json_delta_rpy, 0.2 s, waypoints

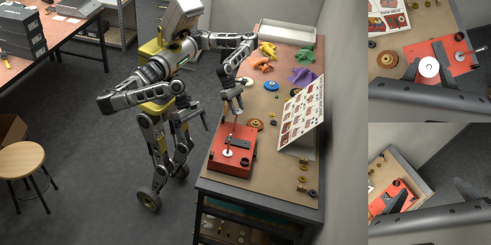R 441 -399 353, 55 -15 -82, -26 -97 0, 110. L 455 -21 231, 56 -13 -82, -23 -97 0, 47. Base. Camera 876 -1186 1232, -39 63 -67, 83 56 3

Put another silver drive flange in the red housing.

{"left": {"position": {"x": 0.0, "y": 0.0, "z": -18.5}, "grip": 0.33}}
